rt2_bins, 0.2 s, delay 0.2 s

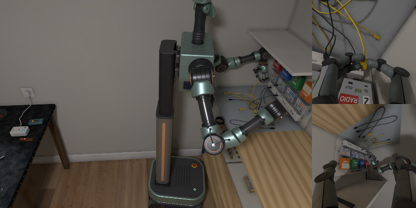R 476 -177 286, 30 76 -58, -93 36 0, 126, tips 0 -75 146, 12 74 147, -12 74 147. L 592 426 117, 14 7 -99, -48 88 0, 7, tips 0 14 129, 12 -8 130, -12 -13 130. Base. Camera -30 -1261 1096, -9 79 -60, 99 11 0

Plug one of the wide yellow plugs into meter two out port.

0 128 128 128 128 128 128 0 128 128 128 128 128 128 128 128 128 145 130 122 127 128 115 255 128 128 128 128 128 128 128 128 128 128 128 128
